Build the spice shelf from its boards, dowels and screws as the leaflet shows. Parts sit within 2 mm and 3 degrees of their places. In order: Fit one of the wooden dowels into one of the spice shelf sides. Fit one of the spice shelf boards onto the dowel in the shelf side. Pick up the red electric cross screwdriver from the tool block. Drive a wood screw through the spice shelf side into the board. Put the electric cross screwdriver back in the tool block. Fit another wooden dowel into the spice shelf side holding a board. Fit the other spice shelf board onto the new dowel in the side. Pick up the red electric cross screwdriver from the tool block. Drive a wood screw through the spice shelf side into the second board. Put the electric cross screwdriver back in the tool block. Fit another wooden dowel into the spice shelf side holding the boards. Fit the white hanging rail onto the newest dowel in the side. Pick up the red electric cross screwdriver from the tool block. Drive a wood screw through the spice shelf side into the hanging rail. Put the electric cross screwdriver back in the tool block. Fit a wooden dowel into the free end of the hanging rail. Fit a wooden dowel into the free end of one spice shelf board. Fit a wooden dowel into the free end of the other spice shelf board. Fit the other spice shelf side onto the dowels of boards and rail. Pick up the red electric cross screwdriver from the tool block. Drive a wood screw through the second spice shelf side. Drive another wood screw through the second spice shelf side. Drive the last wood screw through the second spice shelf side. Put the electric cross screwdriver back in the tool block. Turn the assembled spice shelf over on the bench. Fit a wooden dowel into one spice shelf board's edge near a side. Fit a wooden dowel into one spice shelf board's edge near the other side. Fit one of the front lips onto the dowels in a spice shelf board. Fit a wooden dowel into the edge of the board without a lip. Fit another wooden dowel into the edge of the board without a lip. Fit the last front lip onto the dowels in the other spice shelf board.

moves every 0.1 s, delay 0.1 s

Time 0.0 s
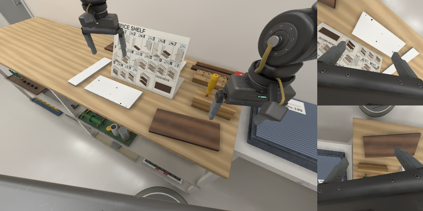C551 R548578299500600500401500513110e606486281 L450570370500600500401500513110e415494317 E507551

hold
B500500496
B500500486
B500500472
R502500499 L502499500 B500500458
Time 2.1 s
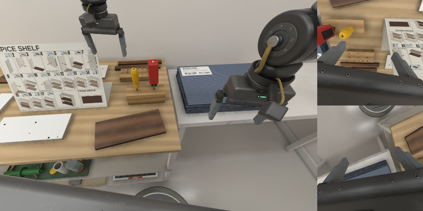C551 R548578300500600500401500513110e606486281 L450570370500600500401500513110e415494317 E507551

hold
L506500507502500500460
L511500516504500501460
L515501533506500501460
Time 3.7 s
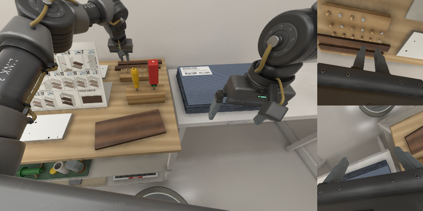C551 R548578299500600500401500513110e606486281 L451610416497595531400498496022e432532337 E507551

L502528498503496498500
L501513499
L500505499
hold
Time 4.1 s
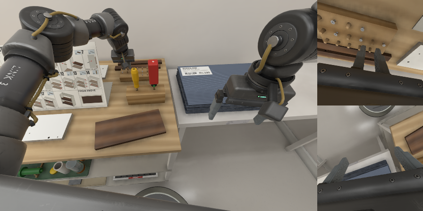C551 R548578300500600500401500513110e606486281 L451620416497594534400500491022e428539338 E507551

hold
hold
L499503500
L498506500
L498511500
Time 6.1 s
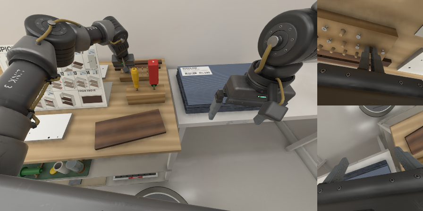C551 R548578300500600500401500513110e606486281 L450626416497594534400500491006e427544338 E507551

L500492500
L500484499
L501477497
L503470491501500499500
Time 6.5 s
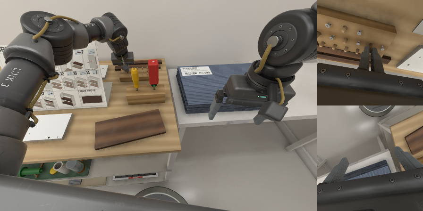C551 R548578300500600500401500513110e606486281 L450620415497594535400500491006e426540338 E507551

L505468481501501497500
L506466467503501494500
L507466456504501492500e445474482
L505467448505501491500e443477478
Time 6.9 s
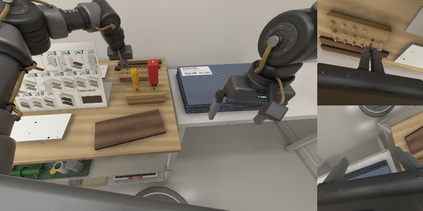C551 R548578299500600500401500513110e606486281 L452609406502593538400506492006e415533335 E507551

L501469445504502491500e446482476
L494471445503501492500e447487473
L487474447503501492500e449490470
L479480450503500493500
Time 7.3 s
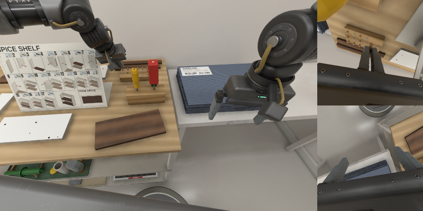C551 R548578300500600500401500513110e606486281 L451596385513589544402518494006e393525325 E507551

L472484453502500494500
L463489456502499494500
L456493460501499495500
L450498464501499496500
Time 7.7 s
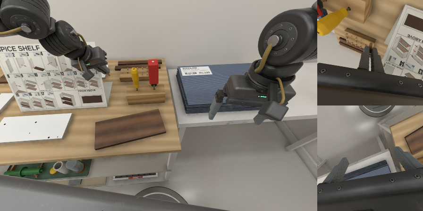C551 R548578300500600500401500513110e606486281 L439590366521585548404526495006e372524311 E507551

L446502469500498496500
L442507473e456527443
L441510476499497498500e463528443
L441512479498496500500
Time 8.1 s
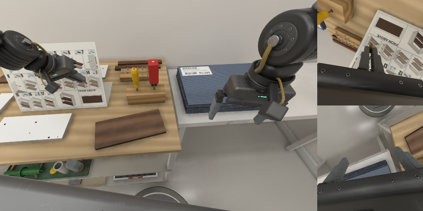C551 R548578300500600500401500513110e606486281 L414592353524584549405531492006e349537284 E507551

L441514481498496501500
L442515484498496501500
L443515485497496502500
L443516486496495503500
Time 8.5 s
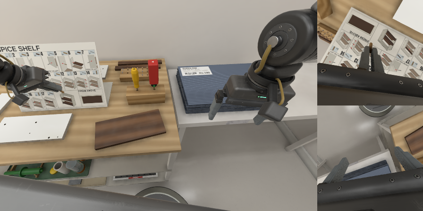C551 R548578300500600500401500513110e606486281 L393597347521585548406531487006e342546269 E507551

L440518485496494505500
L439519485496494506500
L439520485495494506500
L439520485495493507500
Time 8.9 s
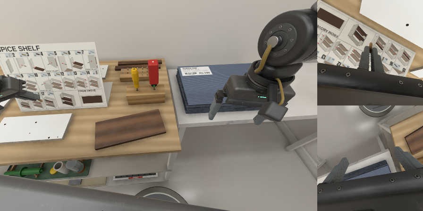C551 R548578300500600500401500513110e606486281 L369604340512589545405524479006e340554256 E507551

L439520486495492507500e498501484
L441520485494492508500e498495488
L443520485494493508500e499491490
L444519485495493509500
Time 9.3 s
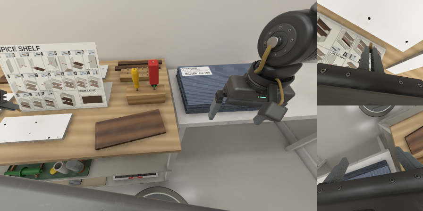C551 R548578300500600500401500513110e606486281 L342613333499593537406512467006e339554248 E507551

L445518485495492509500
L457515488496493508500
L471510492498496506500
L486504496499498503500
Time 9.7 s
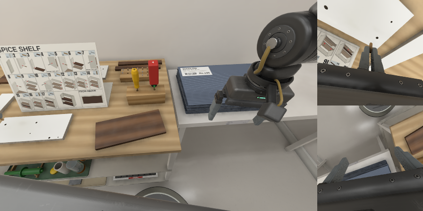C551 R548578300500600500401500513110e606487281 L324620328487594531409501459006e339553247 E507551

hold
hold
hold
hold
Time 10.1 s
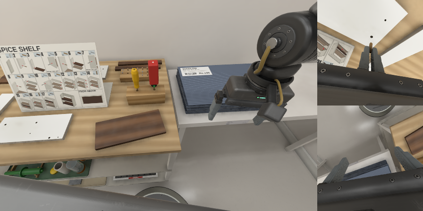C551 R548578300500600500401500513110e606487281 L323620328486594531409500458006e339553247 E507551

hold
hold
L501500501
hold
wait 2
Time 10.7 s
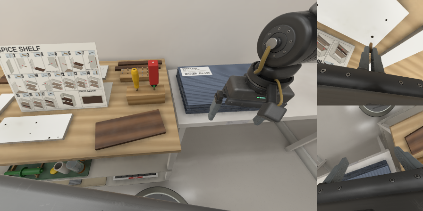C551 R548578300500600500401500513110e606487281 L323620328486594531409500458006e339553247 E507551

E502499
E518495
E548488
E581480
E605474
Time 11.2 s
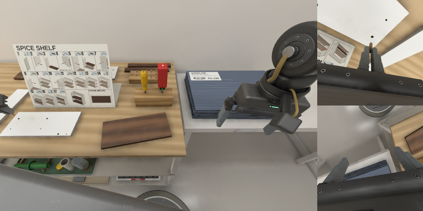C549 R559579290500600500404500529110e613487263 L341621354491594533404500473006e344554272 E517549

E611472
E597476
E566483
hold
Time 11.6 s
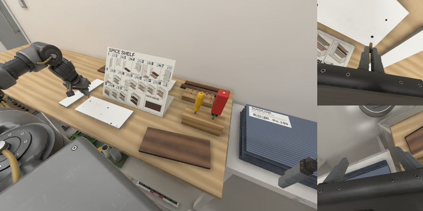C543 R577581260500600500423500564110e616489214 L402623404504594534401500513006e372556327 E540543

hold
hold
hold
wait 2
L500504500
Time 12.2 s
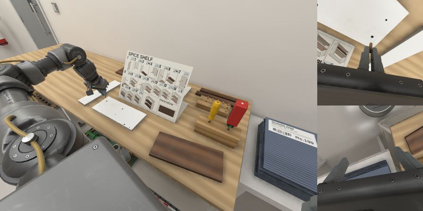C542 R579582254500600500428500570110e615490205 L416624411507594533402500521006e380557337 E544542

L499509499
L499512499
L499512499
L500512499
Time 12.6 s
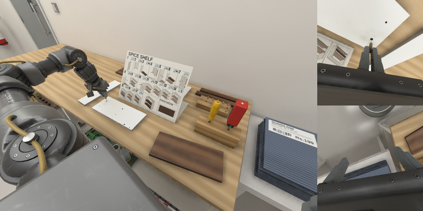C542 R579582254500600500428500570110e615490205 L416627411507594533402500521006e380557336 E544542

L500510500
L501508500
L500507500
L500507500
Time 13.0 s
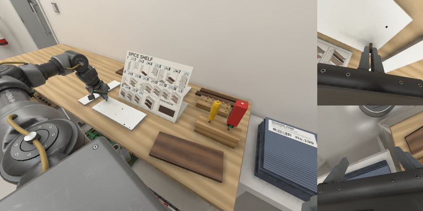C542 R579582254500600500428500570110e615490205 L416631411507594533402500521006e380557337 E544542

L500509500
L500509500
L500508500
hold
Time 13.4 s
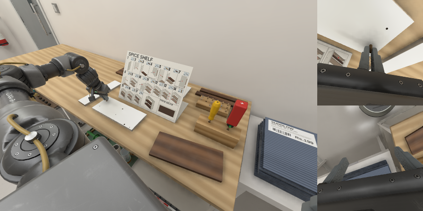C542 R579582254500600500428500570110e615490206 L416632411507594534402500520006e380557337 E544542

hold
L500506500
L500505500
L500504500
L499503500499500500516
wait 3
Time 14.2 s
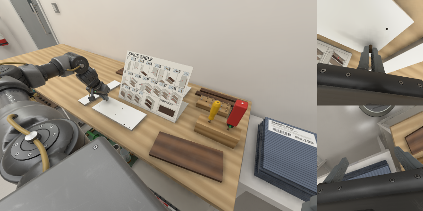C542 R579582254500600500428500570110e615490205 L415633411507594534402500520021e380557336 E544542

L500499499
L500496498
L500492497
L499485495
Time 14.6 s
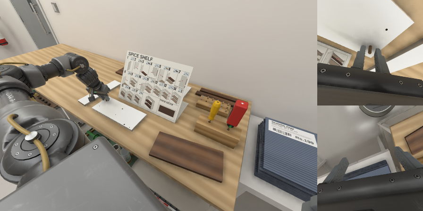C542 R579582254500600500428500570110e615490205 L415632411507594533402500520022e380557336 E544542

L498479492
L499480492
L499485494
L500492497
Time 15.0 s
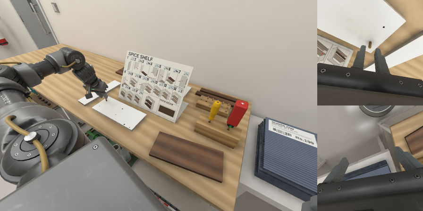C542 R579582254500600500428500570110e615490205 L415625408507594534402500520022e378556334 E544542

hold
hold
hold
hold
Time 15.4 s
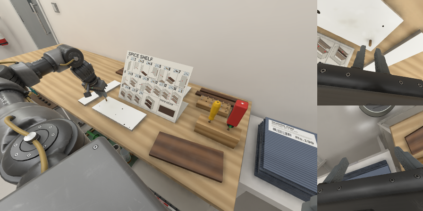C542 R579582254500600500428500570110e615490205 L415623407507594533402500520022e378556334 E544542

R500498500 L500498500
R500492500e499493499 L500491500e500492500
R500483500e499484498 L500483500e500483500
R500475499e499478498 L500475500e500477500
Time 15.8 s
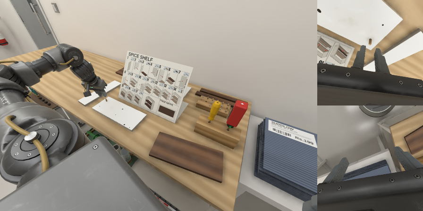C542 R579581254500600500428500570110e614490204 L415622407507594533402500520022e378557334 E544542

R500472499e499476497 L500472499e500477501
R500475499e499477499 L500474500e500478501
R500478500e500478500 L500478500e500478500
R500480500e500479501 L500480500e500478500
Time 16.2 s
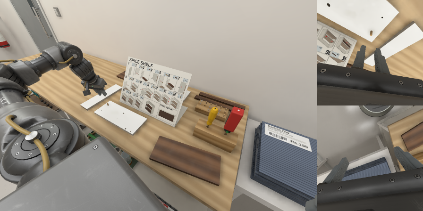C542 R579579254500600500428500570110e614490204 L415621407507594534402500520022e378557334 E544542

R500483500e501480503 L500483500e500479500
R500491500e502486504 L500490500e500485500
hold
R501500500
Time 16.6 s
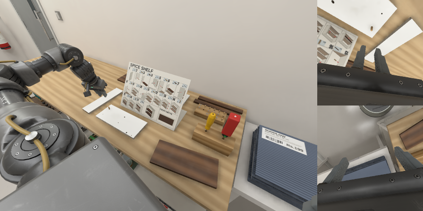C542 R579581254500600500428500570110e614490205 L415623408507594533402500520022e378556334 E544542

hold
hold
hold
B498500503
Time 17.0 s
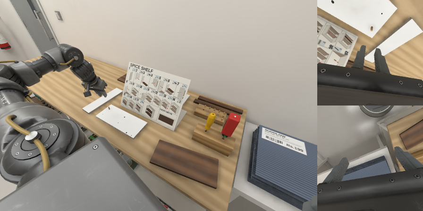C542 R580581254500600500428500569110e614489204 L415623407507594533402500520022e378556334 E544542

B489500514
B476499532
R495498498 L495499497 B464498549
L492499495 B456498559
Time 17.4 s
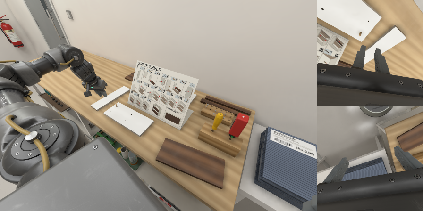C542 R579582253499600500428499569110e613489202 L414623407506594533402499520022e380556336 E544542

B454498560
B457498556
L504498500 B465498547
L505499501500500501500 B477499530
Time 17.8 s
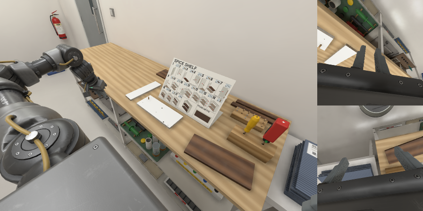C542 R580581254500600500428500570110e615489205 L415623407507594534402500520022e379556334 E544542

L504500502 B491500511
R504502502 L506501504
L505501503
hold
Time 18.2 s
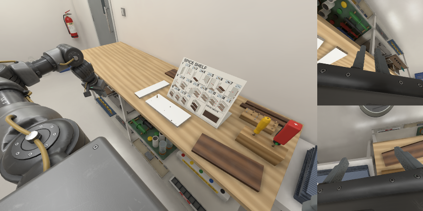C542 R579581254500600500428500570110e614489205 L415623407507594534402500521022e378556333 E544542

hold
hold
hold
hold
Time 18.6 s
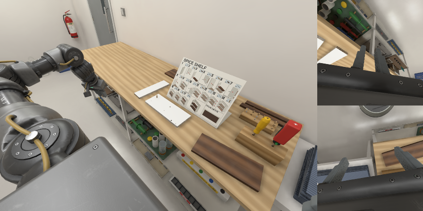C542 R580581254500600500428500570110e615490205 L415623407507594534402500520022e378556334 E544542

R502500501
hold
hold
R501503500500505500460 L506501497499505502478
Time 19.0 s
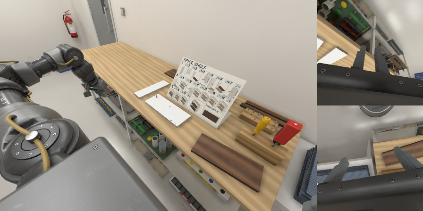C542 R579581254500600500428500570110e614489204 L415623407507594534402500520022e378556334 E544542

R504507503499512501460 L514503494499511504500e504496506
R507513506499520502460 L527505489498519507500e508495511
R509516508498526502460 L537507485496526509500
R510519509498531502460 L543508482495532511500
